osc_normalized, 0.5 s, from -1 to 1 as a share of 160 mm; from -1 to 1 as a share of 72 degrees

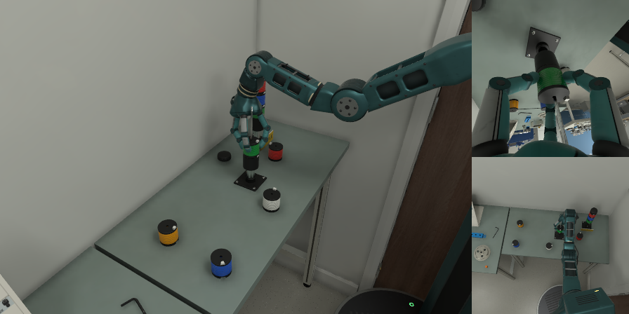R 590 -155 137, -16 35 -92, -79 52 33, 45, tips 0 -30 152, 27 16 152, -27 15 152. Camera 515 754 718, 11 -82 -56, -99 -13 -1

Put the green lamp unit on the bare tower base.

[0.000, -0.001, 0.003, 0.000, 0.000, 0.000, 0.36, 0.000, -0.075, 0.020, 0.106, 0.075, 0.044, -0.101, 0.045, 0.038]
